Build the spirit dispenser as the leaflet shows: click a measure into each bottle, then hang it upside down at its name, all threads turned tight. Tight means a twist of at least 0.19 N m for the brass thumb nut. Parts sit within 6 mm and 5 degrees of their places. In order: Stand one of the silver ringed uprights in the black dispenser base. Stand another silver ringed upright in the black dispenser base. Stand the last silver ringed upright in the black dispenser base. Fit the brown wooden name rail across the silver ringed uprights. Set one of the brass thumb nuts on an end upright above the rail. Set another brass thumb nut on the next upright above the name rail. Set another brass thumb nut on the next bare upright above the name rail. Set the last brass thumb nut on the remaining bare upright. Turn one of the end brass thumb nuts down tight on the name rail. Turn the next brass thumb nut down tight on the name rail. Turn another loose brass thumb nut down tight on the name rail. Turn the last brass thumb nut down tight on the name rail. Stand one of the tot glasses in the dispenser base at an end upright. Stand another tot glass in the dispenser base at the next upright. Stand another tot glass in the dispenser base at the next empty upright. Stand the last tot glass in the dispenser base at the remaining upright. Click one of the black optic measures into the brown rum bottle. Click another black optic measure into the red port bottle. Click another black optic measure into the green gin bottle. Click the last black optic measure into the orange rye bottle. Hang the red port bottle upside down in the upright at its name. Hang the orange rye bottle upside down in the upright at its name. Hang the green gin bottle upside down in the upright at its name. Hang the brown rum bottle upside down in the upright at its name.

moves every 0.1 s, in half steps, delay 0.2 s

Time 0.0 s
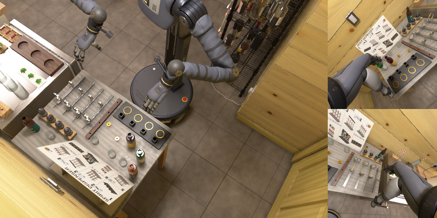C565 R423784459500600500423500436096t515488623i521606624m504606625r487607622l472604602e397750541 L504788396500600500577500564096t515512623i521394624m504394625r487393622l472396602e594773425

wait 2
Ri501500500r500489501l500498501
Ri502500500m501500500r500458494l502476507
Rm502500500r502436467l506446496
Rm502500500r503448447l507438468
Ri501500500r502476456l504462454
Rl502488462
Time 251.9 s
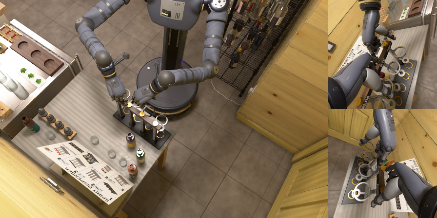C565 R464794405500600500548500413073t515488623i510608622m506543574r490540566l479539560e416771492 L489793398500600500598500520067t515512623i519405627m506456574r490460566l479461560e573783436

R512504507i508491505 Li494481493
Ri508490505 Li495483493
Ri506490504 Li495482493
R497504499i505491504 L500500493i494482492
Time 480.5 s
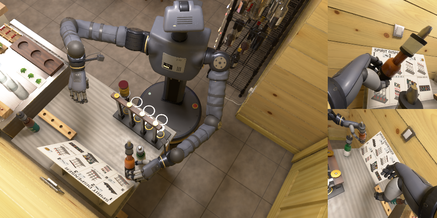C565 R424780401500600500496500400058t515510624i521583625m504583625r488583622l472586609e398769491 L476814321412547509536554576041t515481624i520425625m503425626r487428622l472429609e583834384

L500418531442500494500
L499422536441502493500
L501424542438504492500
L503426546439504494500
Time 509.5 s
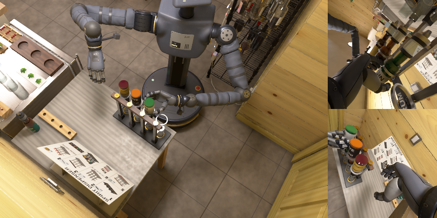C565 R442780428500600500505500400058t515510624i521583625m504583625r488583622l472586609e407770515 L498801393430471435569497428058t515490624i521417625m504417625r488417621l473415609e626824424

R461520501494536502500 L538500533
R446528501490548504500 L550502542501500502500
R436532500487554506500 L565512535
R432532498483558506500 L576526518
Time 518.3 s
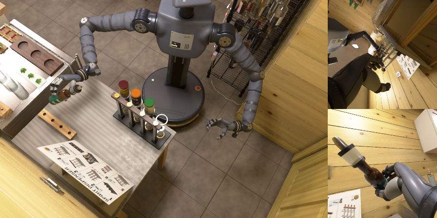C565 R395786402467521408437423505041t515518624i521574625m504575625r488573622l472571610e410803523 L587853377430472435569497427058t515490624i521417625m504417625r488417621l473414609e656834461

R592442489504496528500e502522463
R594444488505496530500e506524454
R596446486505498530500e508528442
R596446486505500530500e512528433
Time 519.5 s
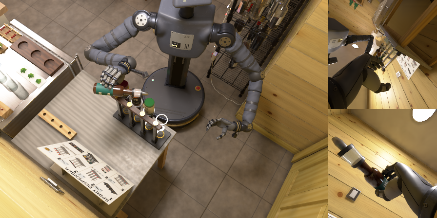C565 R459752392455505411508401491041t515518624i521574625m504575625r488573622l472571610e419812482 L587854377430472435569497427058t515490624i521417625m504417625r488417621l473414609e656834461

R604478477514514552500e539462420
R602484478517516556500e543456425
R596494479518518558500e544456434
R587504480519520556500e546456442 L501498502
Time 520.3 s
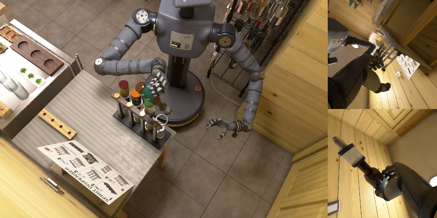C565 R500748383438481424570443457041t516518624i521574625m504575625r488572622l472571610e438796449 L587853377430472435569497427058t515490624i521417625m504417625r488417621l473414609e656834461

R542556492527526549500
R536556496525524546500
R525546498520518535500
R514530500514512522500t499536488i500480495
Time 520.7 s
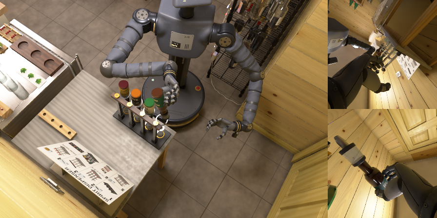C565 R511759381434469432574483435041t517519624i521575625m504575625r488572622l472571610e447790442 L587853377430472435569497427058t515490624i521417625m504417625r488417621l473414609e656834461

R506512501506506510500
hold
R500498500
hold
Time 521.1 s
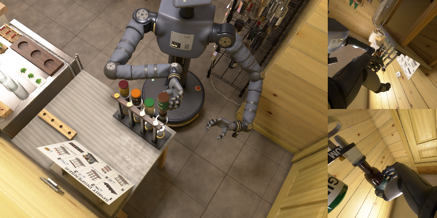C565 R514764381434464434570500429041t516519624i521575625m504575625r488572622l472571610e452789439 L587853377430472435569497427058t515490624i521417625m504417625r488417621l473414609e656834461

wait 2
R500506500501500502500
R500516500502502503500
R502536499500502504500
R502556499500502504500e502524503
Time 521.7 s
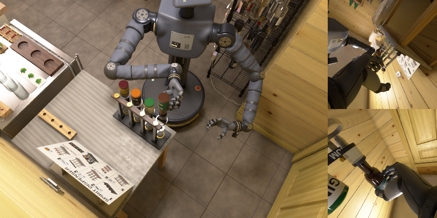C565 R514766381434464434570501429041t516519624i521575625m504575625r488572622l472571610e452789439 L587853377430472435569497427058t515490624i521417625m504417625r488417621l473414609e656834461

R499572498e502532506
R497578499e501540509
R500576500e499542510
R500564500t498536488m501489497e503532508
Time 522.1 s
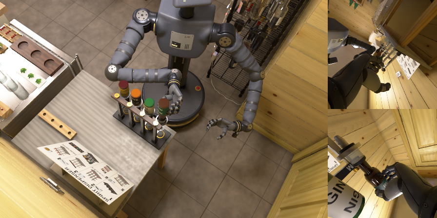C565 R514779380434463435569503428041t516519624i521575625m504575625r488572622l472571610e453795440 L587853377430472435569497427058t515490624i521417625m504417625r488417621l473414609e656833461

R500544500
R498524501
R498508501
hold
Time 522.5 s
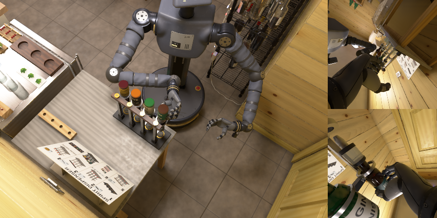C565 R514792380434463435569503428041t516519624i521575625m505575626r488573622l472571610e453802441 L587853377430472435569497427058t515490624i521417625m504417625r488417621l473414609e656833461

hold
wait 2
R499502503497500499500
R499504503494498499500
hold
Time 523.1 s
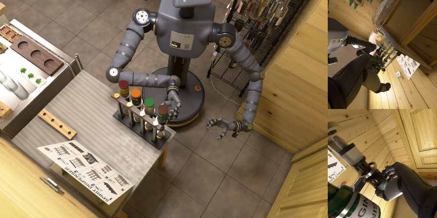C565 R514793380434463435569503428041t515519624i521575625m505575626r488573622l472571610e453803442 L587853377430472435569497427058t515490624i521417625m504417625r488417621l473414609e656833461

R498500501
R498506501
R500516500
R499522498
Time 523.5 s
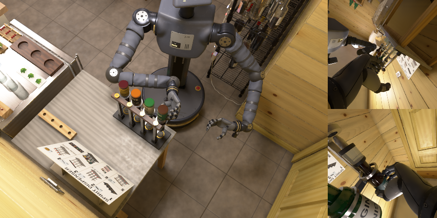C565 R514794380434462435570501428041t515519624i521575625m505575626r488573622l472571610e452804442 L587853377430472435569497427058t515490624i521417625m504417625r488417621l473414609e656833461

R500524500
R498522501
R500516500
R500506500
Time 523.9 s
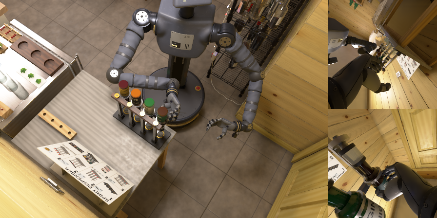C565 R514799380434462435570501428041t515519624i521575625m505575626r488573622l472571610e452807443 L587853377430472435569497427058t515490624i521417625m504417625r488417621l473414609e656833461

hold
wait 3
R499500503t499519496i499490499m500494499r500497499
Rt501500500i500499500m500499500r500499500
R500498500t500499500i500501500m500501500r500502500l500502500
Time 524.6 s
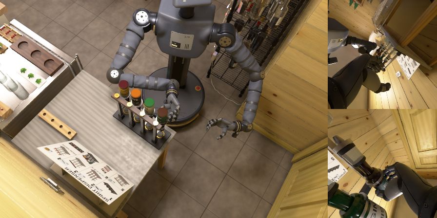C565 R514801380434462435570501428041t515519624i521575625m505575626r488573622l472571610e453808443 L587853377430472435569497427058t515490624i521417625m504417625r488417621l473414609e656833461

Rt500498500i500503500m500503500r500503500l500503500
Rt499498500i500504500m500504500r500505500l500505500
Rt499492500i500508500m500508500r500508500l500512500
Rt499492500m500506500r500508500l501509500
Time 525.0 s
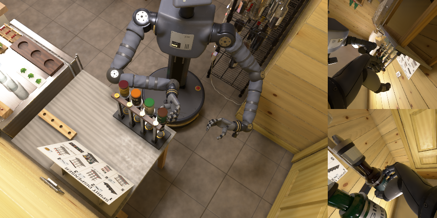C565 R514801380434462435570501428047t516516624i521577625m505578626r487575622l472573610e453808443 L587853377430472435569497427058t515490624i521417625m504417625r488417621l473414609e656833461

Rt499495500i500503500m500503500l501507500
Rt500499500m500500499l500503499
Rt500501500
hold
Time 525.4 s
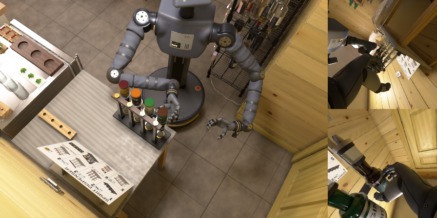C565 R514801380434462435570501428060t515509624i521584625m505584626r487583622l473584610e453808443 L587853377430472435569497427058t515490624i521417625m504417625r488417621l473414609e656833461

Rt500501500l500501500
hold
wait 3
R508500509t500492500i500509500m499509500r500509500l501504500e507498496
R517500520t500488500i500513500m499513500r500513500l500511497e515500493
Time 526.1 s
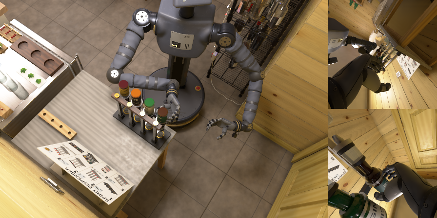C565 R514801380434462435570501428059t515510624i521583626m505583625r487583622l472586609e453808443 L587853377430472435569497427058t515490624i521417625m504417625r488417621l473414609e656833461

R532500532t500489500l500510497e527508490
R543500546m500506500r500506500
R548500557e544540498
R546498561e544560510
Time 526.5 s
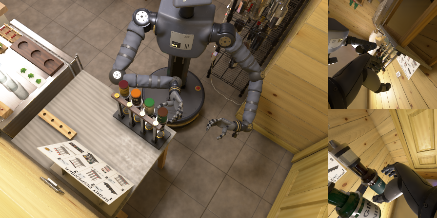C565 R519801386434462435570501429082t515499625i521596626m504595625r487596622l473595607e456808442 L587853377430472435569497427058t515490624i521417625m504417625r488417621l473414609e656833461

R533500552e536558515
R519500538e525546517
R510500520e514526510
hold
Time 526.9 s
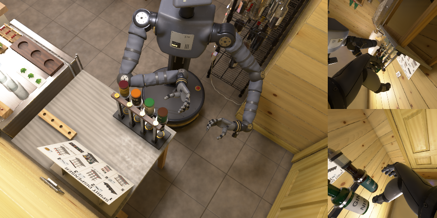C565 R528801398434462435570501429084t515497624i521596626m504596625r487597622l472597606e465819443 L587853377430472435569497427058t515490624i521417625m504417625r488417621l473414609e656834461

hold
hold
hold
hold
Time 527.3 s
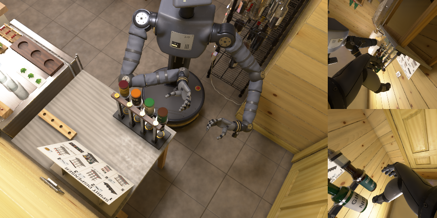C565 R529801399434462435570501428084t515497624i521596626m504596625r487597622l472597606e467822445 L587853377430472435569497427058t515490624i521417625m504417625r488417621l473414609e656834461

hold
hold
hold
hold
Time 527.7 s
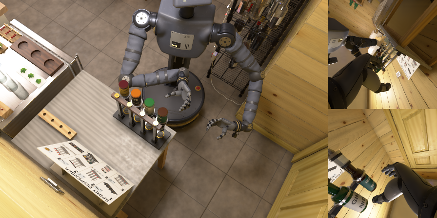C565 R529801399434462435570501428084t515497624i521596626m504596625r487597622l472597606e467822445 L587853377430472435569497427058t515490624i521417625m504417625r488417621l473414609e656834461

hold
hold
hold
hold
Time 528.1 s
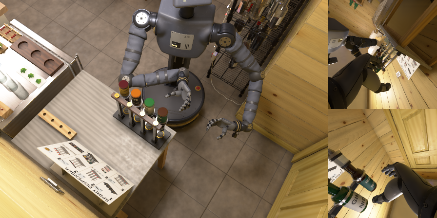C565 R529801399434462435570501428084t515497624i521596626m504596625r487597622l472597606e467822445 L587853377430472435569497427058t515490624i521417625m504417625r488417621l473414609e656834461

done
